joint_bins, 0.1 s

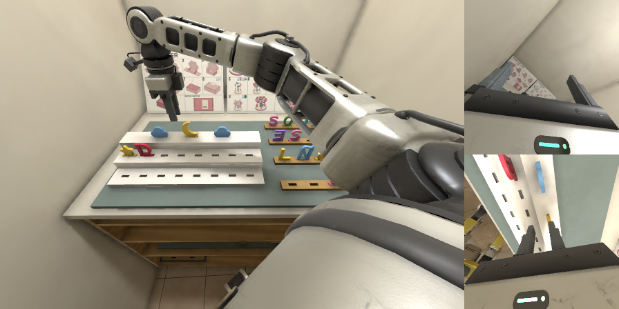R joints 96 27 -83 67 91 -102 -12, 549 -176 195, -1 -1 -100, 79 -61 0, 28. L joints 142 22 -63 56 90 -73 52, 457 83 763, 83 -54 -14, -38 -74 56, 110. Torso joints 378. Base. Head -38 44. Camera 105 -51 435, 57 -44 -69, -62 -79 0

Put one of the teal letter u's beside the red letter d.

126 143 129 138 126 126 123 64 128 128 128 128 128 128 128 255 128 128 128 128 128 128
